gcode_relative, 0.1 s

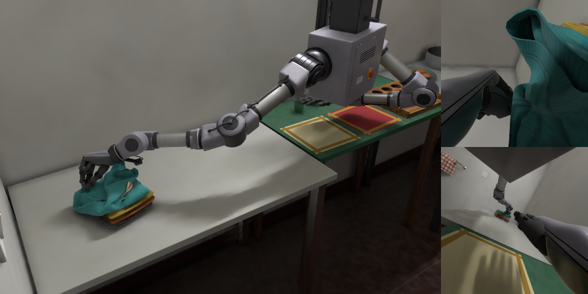R 108 -39 862, 9 60 -80, 36 72 59, 29, tips 55 104 74, 30 143 97, 5 154 102, -20 144 98, -44 122 85. L 408 931 890, -2 73 -68, -99 -12 -10, 0, tips 14 -40 126, 21 -52 126, 5 -44 124, -12 -41 56, -28 -40 52. Base. Camera -676 1438 1703, 58 -63 -52, -74 -67 -2

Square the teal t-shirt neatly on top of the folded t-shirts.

T1 G91 G1 X0.0 Y0.0 Z0.0 A0.0 B0.0 C0.0 S28.9
T2 G91 G1 X0.1 Y-1.0 Z2.2 A-0.3 B-0.2 C0.1 S0.5
